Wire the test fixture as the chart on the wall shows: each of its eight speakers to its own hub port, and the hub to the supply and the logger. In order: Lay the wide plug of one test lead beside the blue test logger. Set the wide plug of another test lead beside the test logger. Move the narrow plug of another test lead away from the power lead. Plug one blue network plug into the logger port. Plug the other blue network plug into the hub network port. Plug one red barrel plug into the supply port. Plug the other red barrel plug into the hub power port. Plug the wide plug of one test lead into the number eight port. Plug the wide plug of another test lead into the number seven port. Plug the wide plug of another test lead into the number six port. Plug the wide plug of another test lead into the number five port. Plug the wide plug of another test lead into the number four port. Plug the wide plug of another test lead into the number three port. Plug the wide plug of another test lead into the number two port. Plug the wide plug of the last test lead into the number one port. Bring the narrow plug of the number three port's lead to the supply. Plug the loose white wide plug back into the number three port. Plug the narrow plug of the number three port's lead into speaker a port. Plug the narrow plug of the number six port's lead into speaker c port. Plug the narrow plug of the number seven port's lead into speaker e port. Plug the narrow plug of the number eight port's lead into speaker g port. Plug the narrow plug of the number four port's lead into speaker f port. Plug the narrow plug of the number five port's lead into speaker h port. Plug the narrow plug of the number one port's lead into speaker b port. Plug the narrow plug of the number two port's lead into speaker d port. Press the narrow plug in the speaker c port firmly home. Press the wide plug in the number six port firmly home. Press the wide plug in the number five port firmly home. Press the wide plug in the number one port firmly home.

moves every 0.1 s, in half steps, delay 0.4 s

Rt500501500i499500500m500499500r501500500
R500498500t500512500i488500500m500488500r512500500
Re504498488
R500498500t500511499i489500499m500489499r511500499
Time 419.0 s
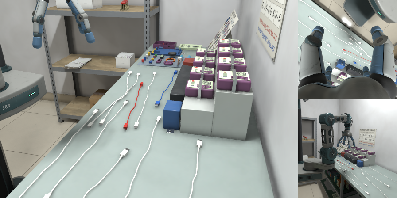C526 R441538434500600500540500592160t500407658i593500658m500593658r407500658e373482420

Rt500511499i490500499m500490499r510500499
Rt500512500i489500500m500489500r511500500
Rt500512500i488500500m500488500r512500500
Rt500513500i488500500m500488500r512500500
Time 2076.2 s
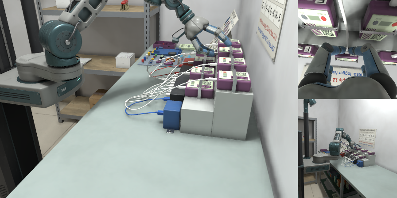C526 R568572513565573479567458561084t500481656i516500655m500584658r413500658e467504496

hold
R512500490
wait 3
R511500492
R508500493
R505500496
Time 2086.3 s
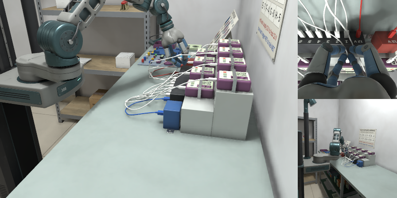C526 R539592538541591490579470553017t500479657i521500657m500515658r486500657e462506504

R512498495m500501501r498500501
R513498493m500502501r497500502
R513498493m500503502r495500503
R514498494m500504502r494500503
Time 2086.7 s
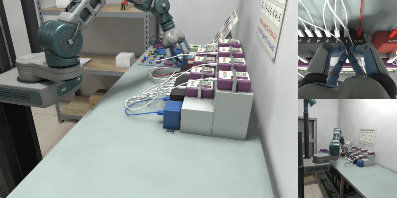C526 R540592538541591490579471554015t500479657i521500657m500513657r487500657e463506504

Rm500504502r493500503
R510500494m500501500r501500499
Rr502500498
hold
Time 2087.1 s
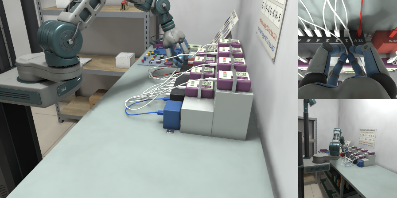C526 R540592538541591490579471554015t500479657i521500657m500513657r487500657e463506504

Rr502500498
R511500492m500502501r503500499
Rm500503502
R512500490
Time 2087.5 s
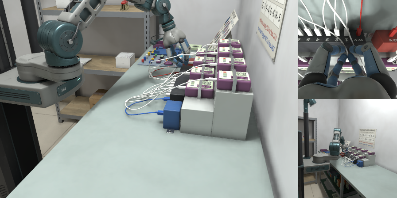C526 R541592538541591490579470554015t500479657i521500657m500513657r486500658e463506504

R513500491
R514500489
R517500489
hold
R517500489m500501501r500500501
Rm500503501r499500501
Rm500504502
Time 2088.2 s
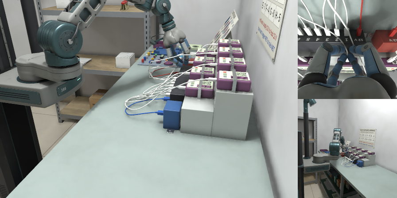C526 R541592538541591490579471554015t500479657i521500657m500513657r486500657e463506504

Rm500505502
Rr498500501
Rm500507503
hold
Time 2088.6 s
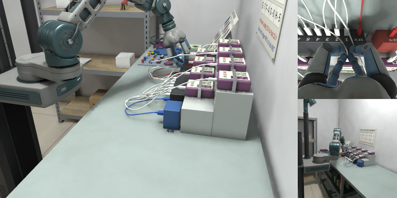C526 R541592538541591490579471554015t500479657i521500657m500513657r487500657e463506504

R520500488
hold
R521500486
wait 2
R523502485
hold
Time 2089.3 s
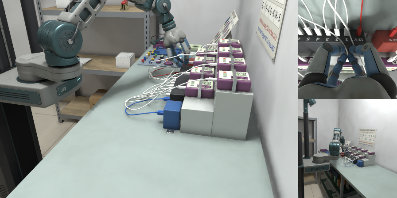C526 R541592538541591490579471555015t500479657i521500657m500513657r487500657e463506504

hold
R521500486
R520500488
R517502489
R513502491
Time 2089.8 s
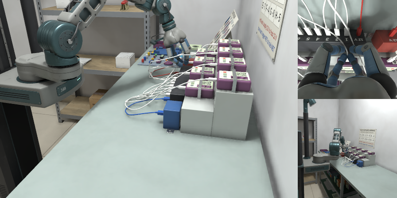C526 R541592538540591490578471555015t500479657i521500657m500513657r487500657e463507504

R511502492
R507502495
R505502496
R502500496m500501500r501500500
R502500496r501500500
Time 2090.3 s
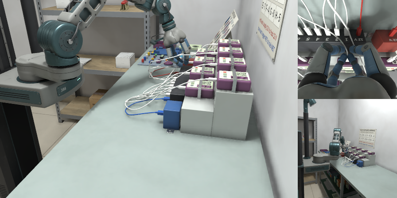C526 R541592538541591490579471554015t500479657i521500657m500513657r487500657e463506504

R501502498m500499500
Rr502500499
Rm500499501
R501500498m500498501r503500498
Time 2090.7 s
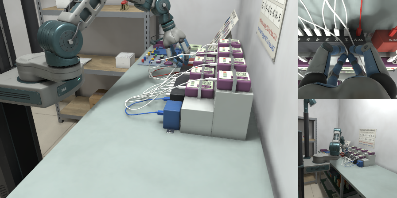C526 R540592538541591490579470554016t500479657i521500657m500514657r486500658e463506504

hold
Rm500508500r492500500
Rm500508500r492500500
R502502496m500508500r492500500
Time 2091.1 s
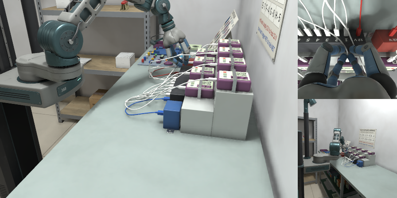C526 R540592538541591490579470553016t500479657i521500657m500514658r486500658e463506504

R501500498m500508499r494500500
Rm500508499r499500501
Rm500505500r501500501
Rm500499500
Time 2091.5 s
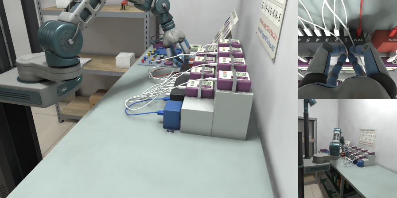C526 R540592538541591490579470553020t500479657i521500657m500518658r481500657e463506504

Rm500496500r501500500
hold
hold
R500494500
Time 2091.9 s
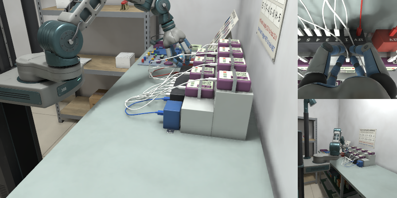C526 R540592538541591490579470553028t500479657i521500657m500526658r478500658e463506504

R498486499
R503472499501500503500
R510458498503500508500
R520448497504500513500
R525446495503500517500
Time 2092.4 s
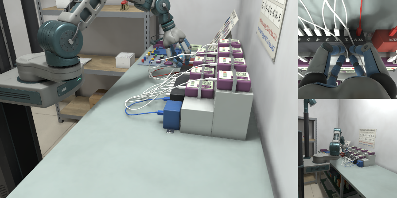C526 R540591538541591490579470553025t500479657i521500657m500522657r478500658e463506504

R522456496503500515500
R517470497503500511500
R508484497
hold
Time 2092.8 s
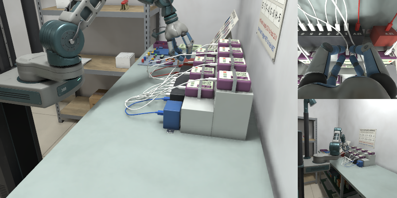C526 R543582537535593492581474553024t500479657i521500657m500522657r478500658e466504503

hold
hold
R496494494m500499500r502500499
R492484489t500503499i495500498m500495498r507500497
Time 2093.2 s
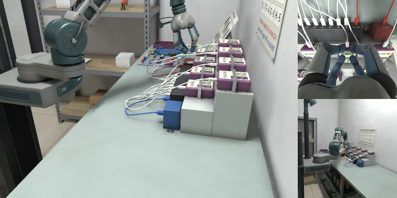C526 R546576537529596493582479552024t500479657i521500657m500522657r478500658e468504503

R483474480t500499500i499500500m500499500r502500499
R474468471t500503499i495500498m500495498r505500498
R465472459499500497500t500505498i491500496m500491496r508500496
R453482451t500507497i489500495m500489495r511500495
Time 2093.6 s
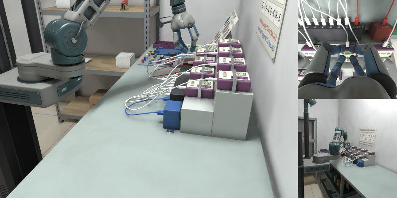C526 R545575536529595493582479553022t500479657i520500657m500521657r481500657e467503502

R445494445498500495500t500498501i505500502m500504502r494500502e442478441
R440502442498500495500t500495503r491500504e439480440
R437506439498500495500e438472441
R437508439498500495500e440470442
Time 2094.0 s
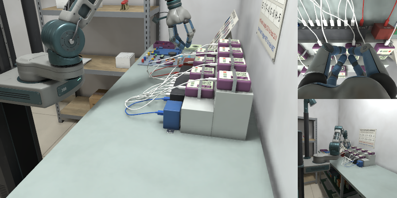C526 R538569528531595493582477553009t500484655i512500654m500513654r489500653e460497494

R440512442498500495500
R446518448498500495500
R459534461
R472550472
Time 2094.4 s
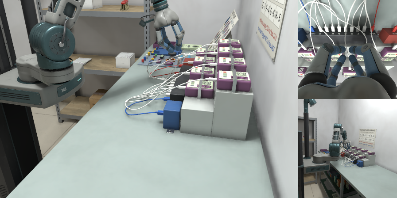C526 R526570517535593492581474553021t500480658i519500657m500519657r481500657e449493484

R484562483
R489568490500500500500
R495566493
R496562495
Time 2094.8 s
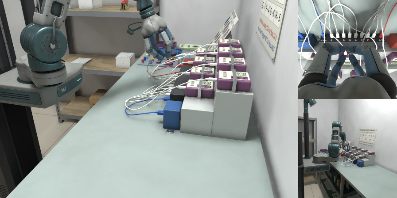C526 R516577506538592491580472553021t500480658i520500657m500520657r480500657e438489474

R497554496
R499548497
R499544497
R499542497
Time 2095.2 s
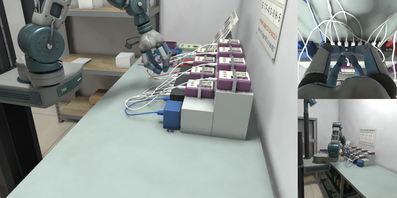C526 R514590504538592491580472553021t500480658i520500657m500520657r480500657e440491476

R499538497
R499534497e511522510
R501528498
R500520500
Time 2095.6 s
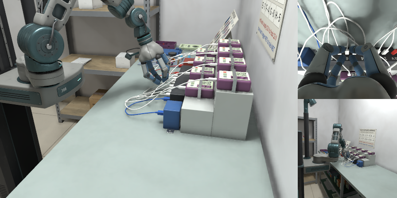C526 R514601504538592491580472553021t500480658i520500657m500520657r480500657e444495480

R501514503
R500508500
hold
hold
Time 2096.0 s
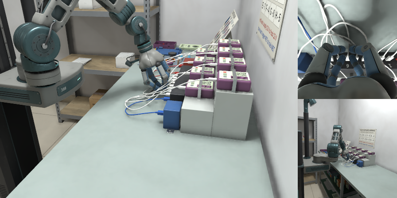C526 R514607504538592491580472553021t500480658i520500657m500520657r480500657e446498481

hold
R502502501i501500501
hold
R504504500
R504502500
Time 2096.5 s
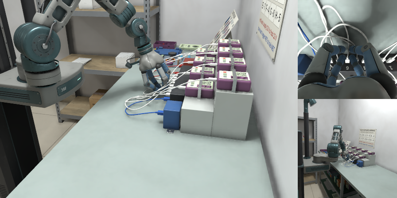C526 R514609504538592491580472553021t500480658i520500657m500520657r480500657e447498482

hold
hold
R500500500
hold
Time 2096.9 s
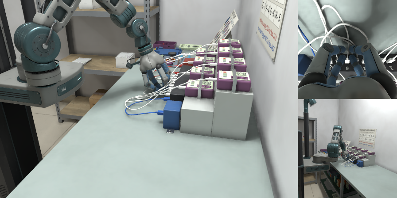C526 R515609504538592491580472553021t500480658i521500658m500520657r480500657e447499482

Rm500494500r506500500
hold
hold
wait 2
Rm500499500
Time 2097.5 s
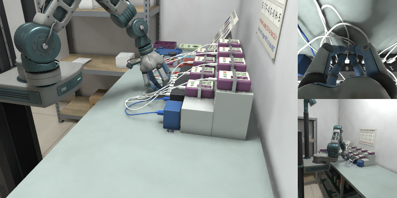C526 R515609504538592491580472553018t500480658i521500658m500516657r484500657e448499482

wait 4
R503500499
R505500498
R508502497
R511500497
R511500497r500500501
R511500497
